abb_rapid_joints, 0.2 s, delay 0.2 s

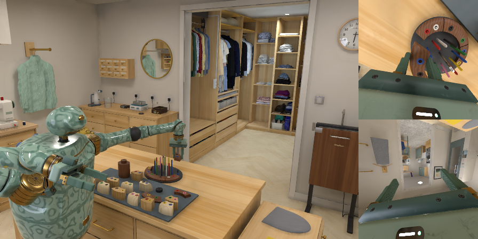R joints 53 141 -21 143 83 -22 57, 401 -354 1296, 96 6 -29, -12 97 -21, 110. L joints 90 67 -70 49 -142 121 -151, 476 640 1004, -1 0 -100, -100 1 1, 41. Torso joints 311. Base. Camera 768 -1069 1671, -16 96 -23, 99 17 1
T_ROB_R: MoveAbsJ [53.2,140.6,-20.7,143.3,82.7,-21.8,56.6], vmax, fine, tool0;
T_ROB_R: g_MoveTo 110.0;
T_ROB_L: MoveAbsJ [90.3,67.4,-70.1,49.5,-142.2,121.3,-151.3], vmax, fine, tool0;
T_ROB_L: g_MoveTo 41.5;
Set_torso [310.8];
Set_base [0.0,0.0,0.0];

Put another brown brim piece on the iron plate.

T_ROB_L: MoveAbsJ [88.3,66.7,-69.5,48.9,-140.9,118.3,-151.6], vmax, fine, tool0;
T_ROB_L: g_MoveTo 29.4;
